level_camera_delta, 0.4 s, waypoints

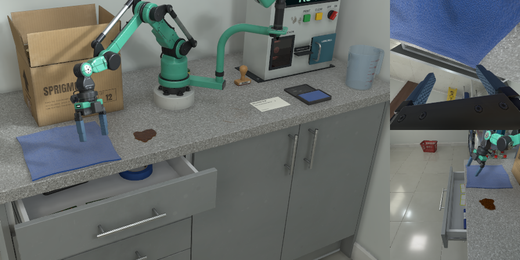R -267 679 1185, 16 93 -34, 54 21 81, 76. Camera 761, 1 49 87, 100 -2 0

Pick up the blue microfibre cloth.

R446546463494548465500
